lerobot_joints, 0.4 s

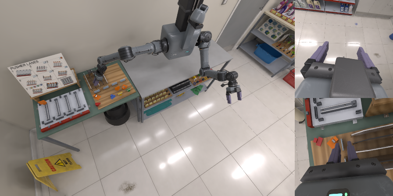R joints -48 123 -87 91 41 -12 14, 23 -865 995, 9 -55 -83, -99 -17 0, 24. L joints 33 2 -9 105 21 -86 -11, 674 220 1147, 78 0 -62, 0 -100 0, 94. Torso joints 457. Base. Camera 914 -678 2075, -46 20 -87, 33 94 4
{"right_j1.pos": -47.9, "right_j2.pos": 122.8, "right_j3.pos": -86.7, "right_j4.pos": 91.1, "right_j5.pos": 40.8, "right_j6.pos": -12.2, "right_j7.pos": 14.3, "right_grip.pos": 25, "left_j1.pos": 33.0, "left_j2.pos": 1.7, "left_j3.pos": -9.3, "left_j4.pos": 105.2, "left_j5.pos": 20.9, "left_j6.pos": -86.4, "left_j7.pos": -11.5, "left_grip.pos": 100, "t1.pos": 457.5, "forward.pos": 0.0, "left.pos": 0.0, "turn_left.pos": 0.0}

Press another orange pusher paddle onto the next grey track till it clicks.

{"right_j1.pos": -47.8, "right_j2.pos": 122.7, "right_j3.pos": -86.9, "right_j4.pos": 90.8, "right_j5.pos": 40.8, "right_j6.pos": -12.1, "right_j7.pos": 14.4, "right_grip.pos": 25, "left_j1.pos": 33.0, "left_j2.pos": 1.8, "left_j3.pos": -9.6, "left_j4.pos": 105.2, "left_j5.pos": 21.0, "left_j6.pos": -86.4, "left_j7.pos": -11.3, "left_grip.pos": 100, "t1.pos": 457.5, "forward.pos": -7.1, "left.pos": 44.1, "turn_left.pos": 0.0}
